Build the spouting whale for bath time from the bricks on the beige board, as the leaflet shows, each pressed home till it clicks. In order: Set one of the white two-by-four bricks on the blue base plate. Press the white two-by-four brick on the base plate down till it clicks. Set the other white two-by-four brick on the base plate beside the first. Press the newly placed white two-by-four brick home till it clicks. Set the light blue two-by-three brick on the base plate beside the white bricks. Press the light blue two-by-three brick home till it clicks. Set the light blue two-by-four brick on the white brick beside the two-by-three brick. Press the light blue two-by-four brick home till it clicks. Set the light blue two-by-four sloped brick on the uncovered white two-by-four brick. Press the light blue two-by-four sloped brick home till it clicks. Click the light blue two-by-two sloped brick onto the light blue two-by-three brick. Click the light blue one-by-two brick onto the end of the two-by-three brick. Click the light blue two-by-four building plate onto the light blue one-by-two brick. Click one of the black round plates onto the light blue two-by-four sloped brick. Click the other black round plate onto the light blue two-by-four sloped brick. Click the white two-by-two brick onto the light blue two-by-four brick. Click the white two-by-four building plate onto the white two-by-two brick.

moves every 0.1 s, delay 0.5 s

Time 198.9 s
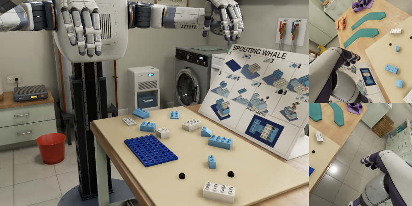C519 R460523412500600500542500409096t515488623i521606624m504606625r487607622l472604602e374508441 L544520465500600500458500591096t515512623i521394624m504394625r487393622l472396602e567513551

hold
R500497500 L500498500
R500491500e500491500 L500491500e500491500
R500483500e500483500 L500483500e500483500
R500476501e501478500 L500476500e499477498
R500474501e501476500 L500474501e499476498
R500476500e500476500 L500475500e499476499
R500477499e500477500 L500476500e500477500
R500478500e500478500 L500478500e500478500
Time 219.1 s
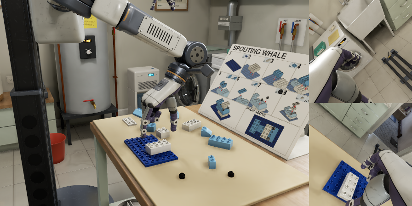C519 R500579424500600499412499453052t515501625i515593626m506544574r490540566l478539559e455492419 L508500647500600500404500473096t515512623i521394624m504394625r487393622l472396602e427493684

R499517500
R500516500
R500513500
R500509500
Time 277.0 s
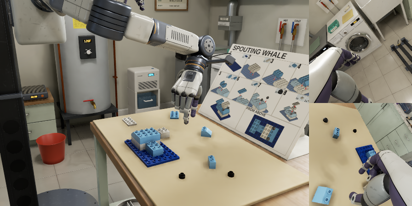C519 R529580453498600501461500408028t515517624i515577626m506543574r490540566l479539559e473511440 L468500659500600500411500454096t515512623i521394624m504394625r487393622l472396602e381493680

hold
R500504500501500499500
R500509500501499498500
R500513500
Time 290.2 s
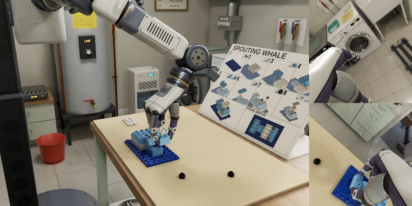C519 R500582419500600499413500451015t515526624i515567625m507545563r490543556l478542551e455490422 L468500659500600500411500454096t515512623i521394624m504394625r487393622l472396602e381493680

hold
R499500502500499500500
R498501503
R498501502
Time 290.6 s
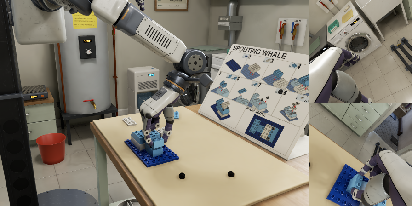C519 R499584420501600500411501455015t515526624i515567625m507545563r490543556l478542551e455491423 L468500659500600500411500454096t515512623i521394624m504394625r487393622l472396602e381493680

R499501502
hold
R500502501
R500502500
R500503500
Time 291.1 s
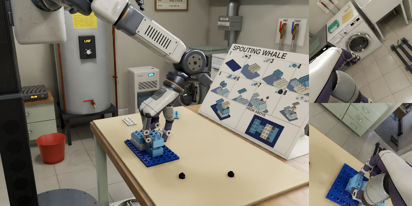C519 R499584420501600500411501454015t515526624i515567625m507545563r490543556l478542551e455490422 L468500659500600500411500454096t515512623i521394624m504394625r487393622l472396602e381493680

R500504500
R500505500
R500505500
R500506500
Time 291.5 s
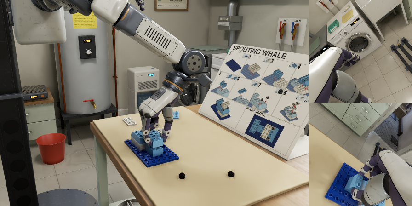C519 R499585421501600500411501454015t515526624i515567625m507545563r490543556l478542551e455491423 L468500659500600500411500454096t515512623i521394624m504394625r487393622l472396602e381493680

hold
R500505500
hold
R500504500
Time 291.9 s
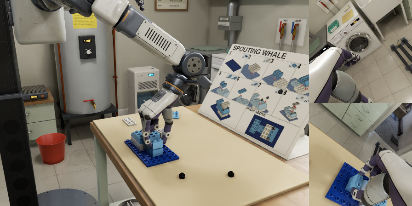C519 R499586421501600500411501454015t515526624i515567625m507545563r490543556l478542551e456492423 L468500659500600500411500454096t515512623i521394624m504394625r487393622l472396602e381493680

R500503500
R500501500
hold
hold
hold
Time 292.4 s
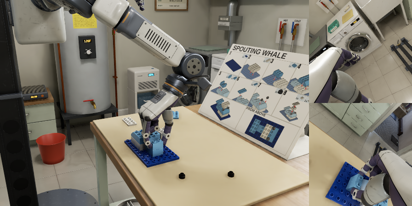C519 R499586421501600500411501454015t515526624i515567625m507545563r490543556l478542551e456492423 L467500659500600500411500454096t515512623i521394624m504394625r487393622l472396602e381493680

Rt501517496i502485496
Rt500506500i500498501m500500502r500500501
Rt500490502i500516502m500499505r500498502l500499501
Rt500474502i499532500m500499509r500498506l500500503
Rt499468499i500530498m500500506r500497506l501498504
Rt500476497i501520496m500500506r500499507l501498506
Rt500485496i501509497
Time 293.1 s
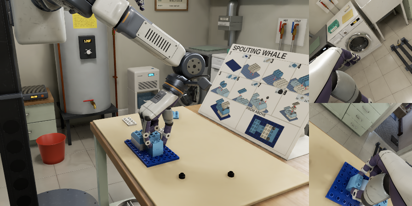C519 R499586421500600500411500454015t515526624i515567625m507545563r490543556l478542551e456492423 L468500659500600500411500454096t515512623i521394624m504394625r487393622l472396602e381493680

Rr500501503l500499504
Rt500496499l500500502
Rr500500501
hold
